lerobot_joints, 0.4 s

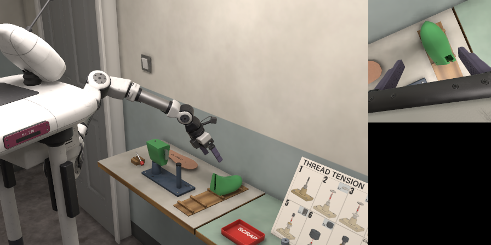R joints -27 123 115 97 67 36 -35, 828 -223 163, 36 -34 -87, -47 -87 15, 110. Torso joints 667. Base. Camera -613 -1112 991, 75 54 -37, 58 -82 -1
{"j1.pos": -26.7, "j2.pos": 123.1, "j3.pos": 115.4, "j4.pos": 97.0, "j5.pos": 66.5, "j6.pos": 35.8, "j7.pos": -35.0, "grip.pos": 100, "t1.pos": 666.6, "forward.pos": 0.0, "left.pos": 0.0, "turn_left.pos": 0.0}

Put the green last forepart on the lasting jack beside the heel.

{"j1.pos": -14.2, "j2.pos": 119.3, "j3.pos": 116.2, "j4.pos": 92.0, "j5.pos": 80.8, "j6.pos": 50.7, "j7.pos": -58.3, "grip.pos": 100, "t1.pos": 666.3, "forward.pos": 0.1, "left.pos": 0.0, "turn_left.pos": 0.0}
